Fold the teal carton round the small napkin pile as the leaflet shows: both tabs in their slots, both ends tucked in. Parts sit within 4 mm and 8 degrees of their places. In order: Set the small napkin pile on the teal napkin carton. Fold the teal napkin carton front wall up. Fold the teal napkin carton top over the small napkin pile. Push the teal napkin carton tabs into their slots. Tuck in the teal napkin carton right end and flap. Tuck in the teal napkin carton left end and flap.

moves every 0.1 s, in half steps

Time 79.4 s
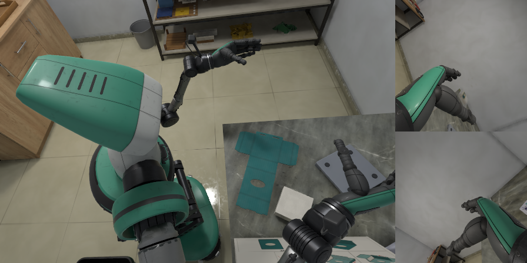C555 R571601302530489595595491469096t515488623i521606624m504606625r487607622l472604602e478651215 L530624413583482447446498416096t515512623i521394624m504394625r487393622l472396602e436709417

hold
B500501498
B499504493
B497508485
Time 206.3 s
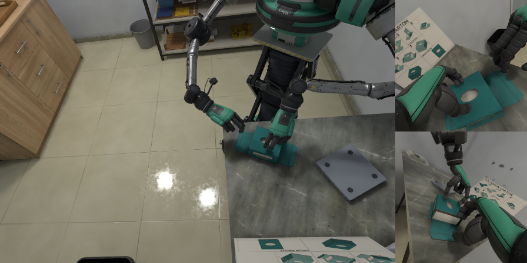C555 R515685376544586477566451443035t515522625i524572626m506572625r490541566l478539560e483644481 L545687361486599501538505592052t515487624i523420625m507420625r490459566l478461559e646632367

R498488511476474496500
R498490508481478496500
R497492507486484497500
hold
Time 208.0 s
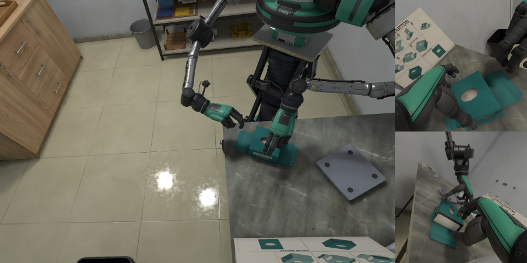C555 R514683378550582473572443461035t515522625i524572626m506572625r490541566l478539560e485645478 L546687361486599500538505592096t515526616i522382615m505386618r487428613l476448596e646632367

Lt500517487i499484490r500427503l489419501
Lt500506494m500489493l495444481
Lt500502498r501485492l500477482
Lt500499500i500502501m500501501r500499500l502497497
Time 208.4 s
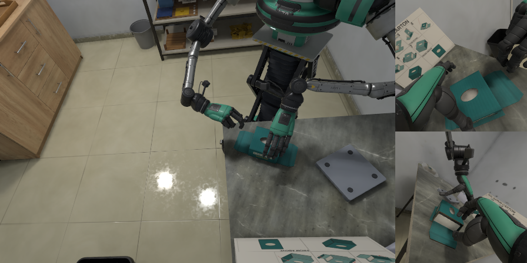C555 R514683378550582473572443461035t515522625i524572626m506572625r490541566l478539560e485645478 L546687361486599500538505592096t515536607i521370607m504371609r488372607l469378586e646632367

L500506500t500496504i500505504m500505504r500504504
L497516499500502500500i500505504m500505504
L494526499500504500500t500496504i500504504m500505504r500505504l501502503
L494534499500504500500t500496503i500504504m500504504r500504503l501502503
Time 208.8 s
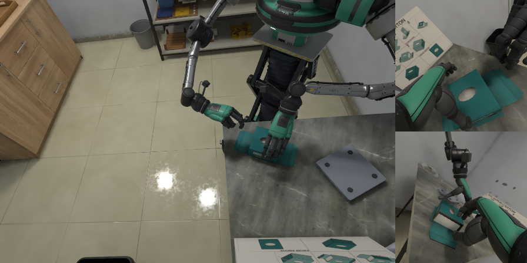C555 R514683378550582473572443461035t515522625i524572626m506572625r490541566l478539560e485645478 L545691361486599501540505592096t515532611i521376612m504377614r488377611l470379588e646633368

L496536498t500496503i500504504m500503503l501504504
L497532499500502500500t500497502l501503503e496506501
L498524501t500497502i500502501
L500516500t500499500i500504502m500502501r500506504l501505505
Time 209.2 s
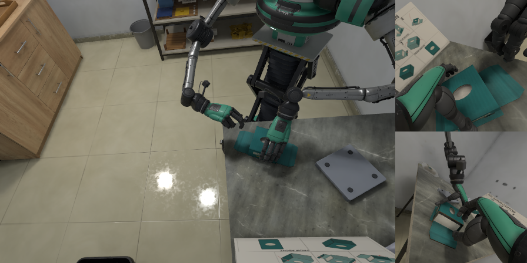C555 R514683378550582473572443461035t515522625i524572626m506572625r490541566l478539560e485646478 L544697361486599501541505591096t515529613i521380616m504379616r488379613l471383592e645635368

L500512500t500496502i500505502m500503501l500506505
Lt499498501i500499499m499500500r500499499l500499499
L502508499498500501500m500499499
R499500498 L501506497
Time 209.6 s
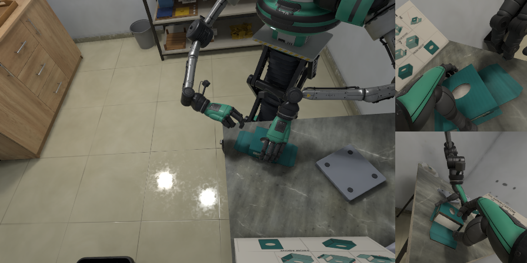C555 R514683378550582473572443461035t515522625i524572626m506572625r490541566l478539560e485646478 L544697361486599502541504591096t515526614i521381616m504380617r488381614l472384593e645635369

Li500500501m500501501r500501501l500501501
Li500506505m500507505r500507505l500507506
Li500512508m500511508r500512508l500511509
Li500515508m500512507r500512507l500511508
